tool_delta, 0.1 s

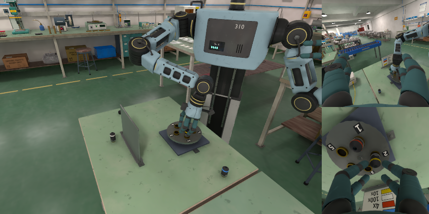R 116 503 657, -27 96 -1, 2 -1 -100, 28, tips 19 -22 131, 19 22 131, -19 21 131, -19 -22 131. L 452 120 513, -100 7 -2, -1 16 99, 112, tips 19 66 131, 19 -66 131, -19 -66 131, -19 66 131. Base. Camera 596, 1 51 86, 100 -2 0

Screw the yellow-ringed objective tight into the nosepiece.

R503509502483500438501i500500500m500500500r500500500 L500500500500500500500 B500500500
